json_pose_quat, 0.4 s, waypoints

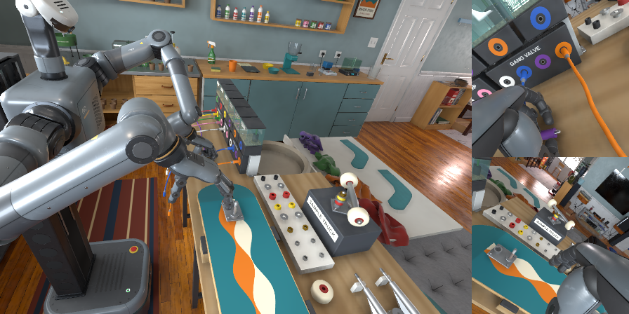R 444 -421 1175, 0 0 -100, 100 0 0, 96, tips 17 -13 122, 29 106 123, 6 107 125, -18 107 121. L 515 33 936, 3 -8 -100, -96 -28 -1, 10, tips 18 -28 107, 26 -65 109, 6 -44 75, -13 -40 67. Base. Camera 393 -826 1570, 24 79 -56, 97 -21 12
{"right": {"position": [0.444, -0.421, 1.175], "rotation": [0.001, 0.707, 0.707, -0.002], "gripper": 0.096, "thumb": [0.017, -0.013, 0.122], "index": [0.029, 0.106, 0.123], "middle": [0.006, 0.107, 0.125], "ring": [-0.018, 0.107, 0.121]}, "left": {"position": [0.515, 0.033, 0.936], "rotation": [0.024, 0.798, -0.600, 0.037], "gripper": 0.010, "thumb": [0.018, -0.028, 0.107], "index": [0.026, -0.065, 0.109], "middle": [0.006, -0.044, 0.075], "ring": [-0.013, -0.040, 0.067]}, "base": [0.000, 0.000, 0.000]}

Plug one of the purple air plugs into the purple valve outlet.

{"right": {"rotation": [0.000, 0.708, 0.707, -0.003]}, "left": {"position": [0.516, 0.033, 0.933], "rotation": [0.025, 0.799, -0.600, 0.037], "thumb": [0.018, -0.029, 0.107], "middle": [0.006, -0.044, 0.074]}}
